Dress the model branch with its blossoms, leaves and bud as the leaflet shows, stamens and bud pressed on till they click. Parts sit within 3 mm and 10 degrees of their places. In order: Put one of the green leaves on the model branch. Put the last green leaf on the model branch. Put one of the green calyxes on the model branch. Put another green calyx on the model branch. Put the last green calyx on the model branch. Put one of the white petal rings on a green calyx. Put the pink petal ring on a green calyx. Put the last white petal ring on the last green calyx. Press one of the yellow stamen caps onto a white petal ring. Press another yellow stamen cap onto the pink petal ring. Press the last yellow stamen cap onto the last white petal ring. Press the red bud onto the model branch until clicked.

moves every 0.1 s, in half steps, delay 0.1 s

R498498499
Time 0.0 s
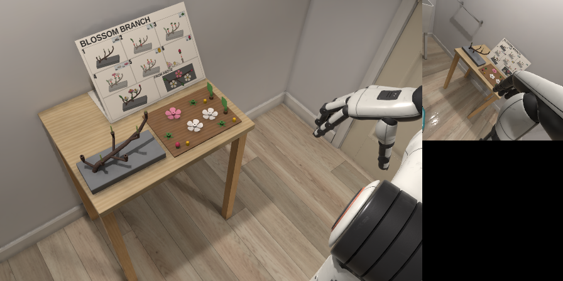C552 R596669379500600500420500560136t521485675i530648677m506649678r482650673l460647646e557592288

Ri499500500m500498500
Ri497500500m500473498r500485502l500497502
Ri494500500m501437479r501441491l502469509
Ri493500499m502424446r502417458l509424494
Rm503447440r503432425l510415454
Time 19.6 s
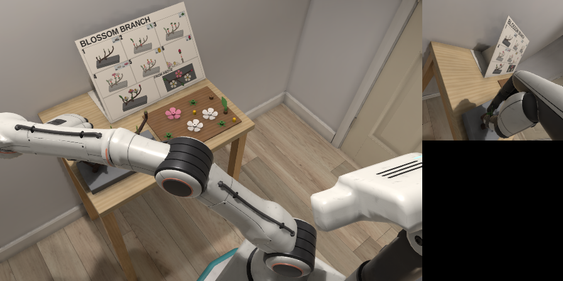C552 R418724408517598501534493594000t522551676i523577678m509564589r486561580l469559573e500653350

R504498500t501504499i501497499
Rt500499500i500500499
Ri500501500
Rt500498500i500501500
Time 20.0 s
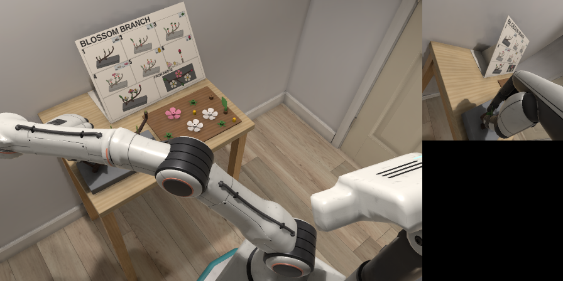C552 R418724408517598501534493594000t521550677i523578678m509564589r486561580l469559573e500653350

Rt500498500i499502500
Rt500497500i499503500
Rt500492500i498512500m500501504r500500504l500500503
Rt500487500i498516500m500498509r500500506l501497507
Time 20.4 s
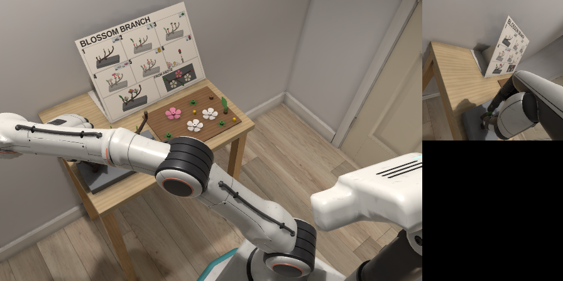C552 R418724408517598501534493594005t521547677i523581678m509564589r486561580l469559573e500653350

R502496501t500487500i499516500m500495509r500498505l500498505
R502494501t500493500m500498508r500495506l501498507
R502480501m499502505r500497507l501499506
R504464500m499502505r500499507l501498504
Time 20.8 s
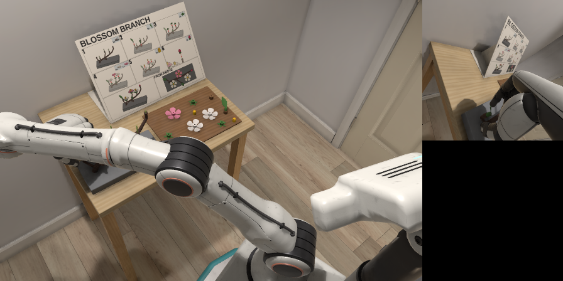C552 R418723408517598501534493594025t521534677i521599678m509561601r486557588l469556581e500653350

R516438502499502502500r500500503l501500502
R532420506499506502500r500500502l500500501
R565420514497512501500m500500502
R595432521496518499500
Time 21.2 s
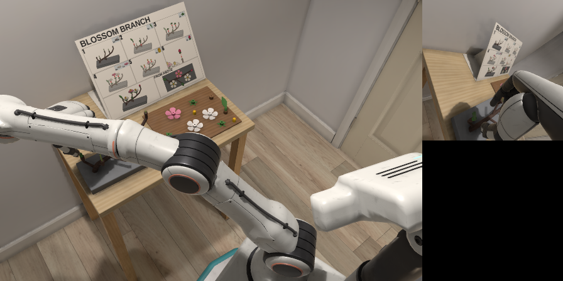C552 R423709409516599500537494593026t521533677i522599678m509562604r486557593l470556584e504649350

R615444525494522498500m500500501
R622458528494524498500l501500500
R624472535493526497500
R624482541493528495500
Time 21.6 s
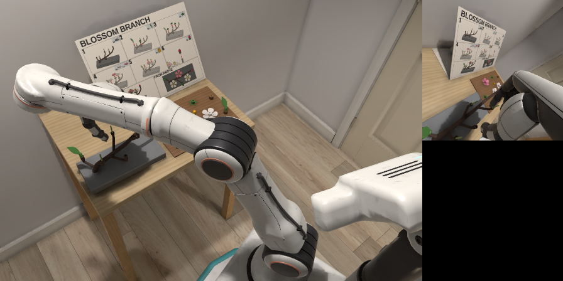C552 R448698414515599494552497586026t521533677i522599678m509562605r486557594l470556585e519637350

R621492553494528493500
R618504562494530493500
R612516571492532493500
R606526577492530493500
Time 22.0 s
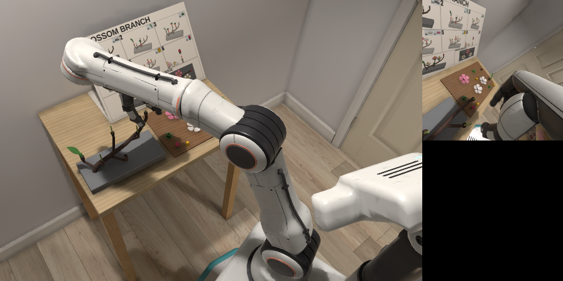C552 R473698426514598486569501572026t521533677i522599678m509562605r486557594l470556585e531632353

R601534584493530491500
R597540587495530492500
R595544588495528492500
R596544586495528492500
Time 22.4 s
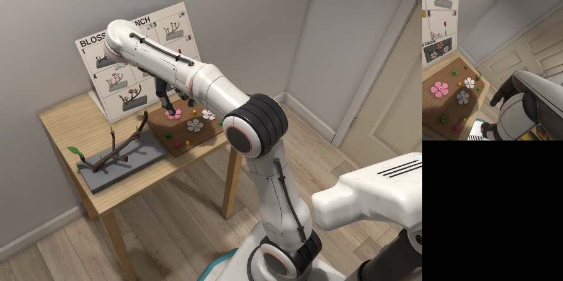C552 R495705443514596476584501555026t521533677i522599678m509562605r486557594l470556585e533634363

R592542584495526490500
R592542584495524490500
R590542584497522492500
R588544579498520493500
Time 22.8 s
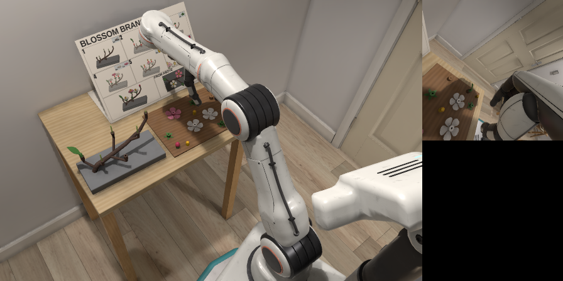C552 R515714462514594468593498537026t521534677i522599678m509562605r486557594l470556585e533642378

R575546567498514493500
R557546552500510496500
R532538527501506496500
R514530509
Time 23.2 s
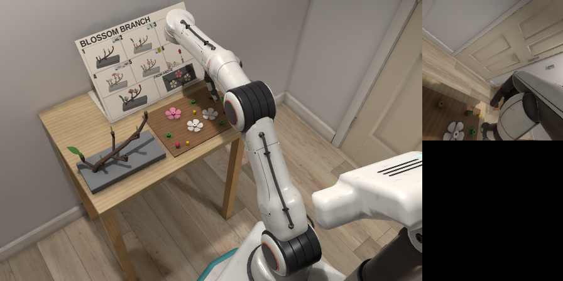C552 R529724475514592464596496527026t521534677i522599678m509562605r486557594l470556585e535652392

R502516501
hold
hold
hold
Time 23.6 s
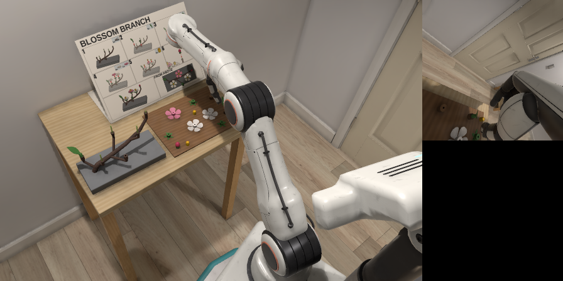C552 R530727476515593465596495526026t521534677i522599678m509562605r486557594l470556585e535653394

hold
hold
R498498495
hold
hold
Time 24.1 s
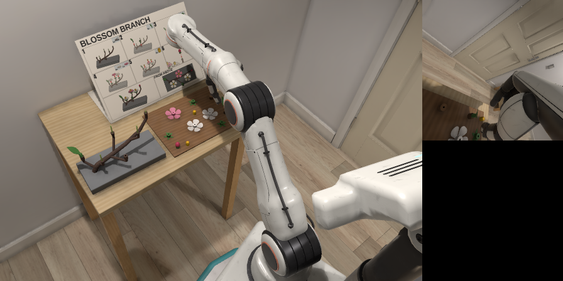C552 R530727476515593465596495527026t521534677i522599678m509562605r486557594l470556585e535653393

hold
R500506500
R501518503
R501530503
R502538501
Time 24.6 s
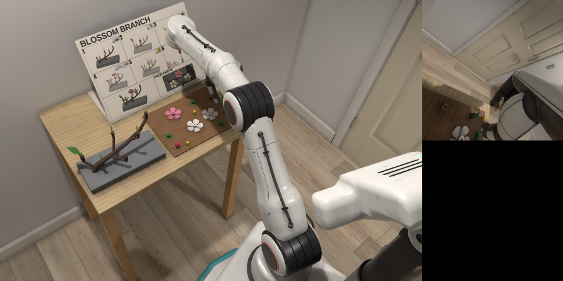C552 R530729476515593465596495527026t521534677i522599678m509562605r486557594l470556585e534654394

R500538500
R501534498
R501522498
R501514498
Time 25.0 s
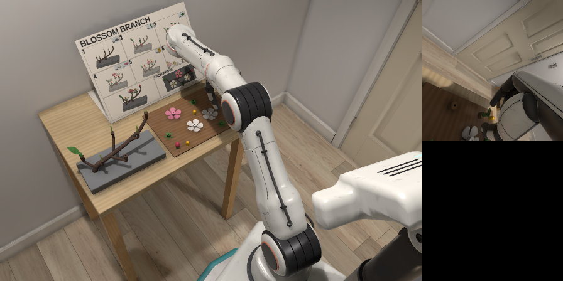C552 R530738477515593465596495527026t521534677i522599678m509562605r486557594l470556585e534656396

hold
R501500498
hold
hold
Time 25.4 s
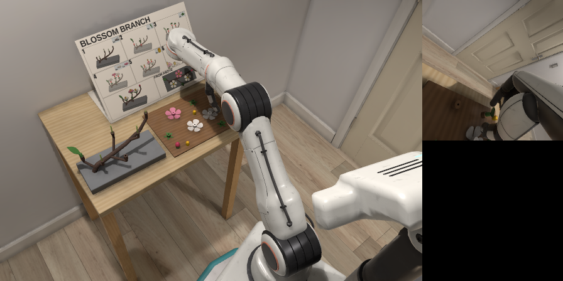C552 R530740477515593465596495527026t521534677i522599678m509562605r486557594l470556585e534656396

R501502498t500505500i500494500
R501504498
Rt500505500i500494500
Rt500504500i500494500
Rt500504500i500494500
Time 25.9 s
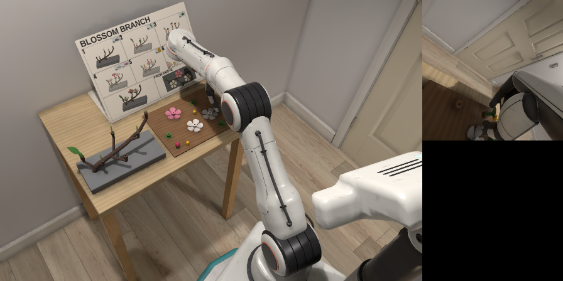C552 R530741477515593465596495527018t521538677i522594678m509562605r486557594l470556585e534656396

Rt500504500i500493500
Rt500504500i500493500
Rt500504500i500493500
Rt500504500i501493500
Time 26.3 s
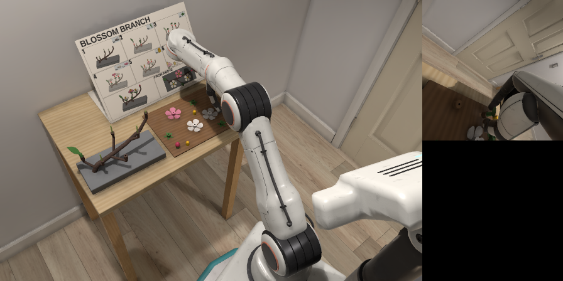C552 R530741477515593465596495527008t522544677i522585679m509562605r486557594l470556585e533656396

Rt500504500i501493500
Rt500504500i501493500
Rt500505500
Rt499505500i500498499
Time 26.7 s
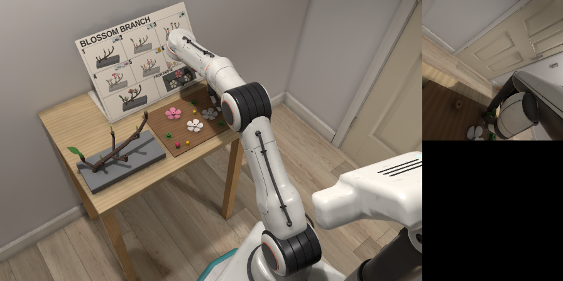C552 R530741477515593465596495527001t522548677i523579679m509562605r486557594l470556585e534656396

Rt500501499i501494498
Rt500504498i501490497m500500498r500500498l500500499
Rt501508497i502486496m500499495r500500496l500500496
Rt501511497i502487496r500500496l501500496
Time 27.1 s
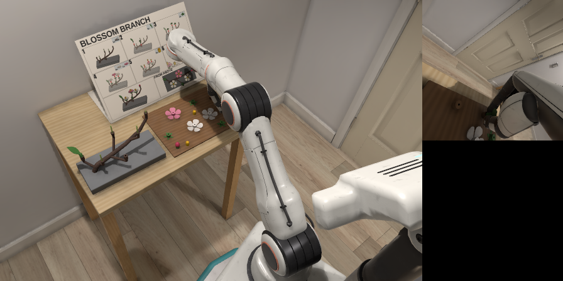C552 R530741477515593465596495527000t521549676i523577679m509562605r486557594l470556584e534656396

Rm500500495r500500496l501501496
Rt502511497m500500495r500500496l501501496
Rr500500496
R501496498t502510497m501500496r500501496l500501497
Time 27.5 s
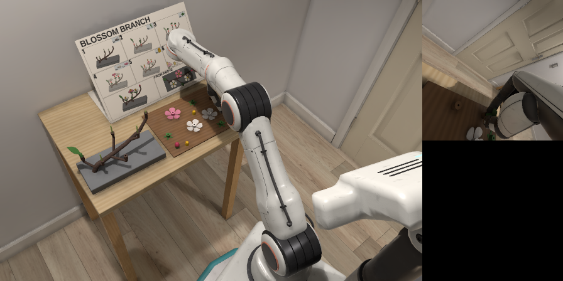C552 R530741477515593465596495527000t521550676i523575679m509562598r486557588l470557579e534656396

R501486498t502509498i502489497m501500496r500501496l500501497
R501474498i502490497m500500496r500501496l500501497
R501456498500494504500t501508498i501491497m500501496r499501496l500501497
R500440496501486509500i501491497r499501497
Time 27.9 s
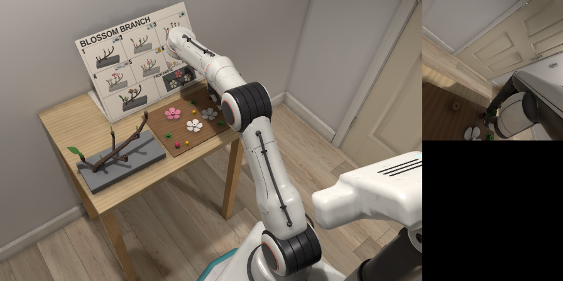C552 R530737477515593466596495527000t522549677i524575679m509562592r486558582l470558574e534654394

R498412493501470513500m500502498r499502498l500501498
R495390490503454520500m500501498
R492380482506446524500
R488386474506444524500r500502499
